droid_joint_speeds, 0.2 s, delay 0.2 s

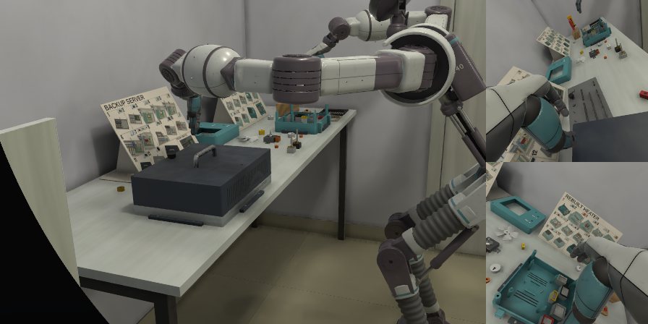R joints 61 105 -23 127 82 -56 38, 581 -464 1013, 0 0 -100, 100 0 0, 119, tips 21 -28 143, 30 144 145, 6 145 145. L joints 129 65 -94 89 124 -64 -53, 765 352 957, 2 -5 -100, -34 94 -6, 20, tips 21 -30 153, 23 -87 155, 9 -54 93. Torso joints 338. Base. Camera -34 1798 1325, 38 -88 -29, -92 -39 -4

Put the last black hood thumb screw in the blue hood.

[-0.01, -0.01, 0.02, 0.01, -0.01, -0.02, 0.01, 0.00, 0.000, 0.000, 0.000, 0.000, 0.000, 0.000, 0.000, 0.000, 0.000, -0.01, 0.00, 0.00, -0.01, 0.01, 0.00, -0.01, 0.83, 0.000, 0.000, 0.000, 0.000, 0.000, 0.000, 0.000, 0.000, 0.000, 0.000, 0.004, -0.116, 0.01]
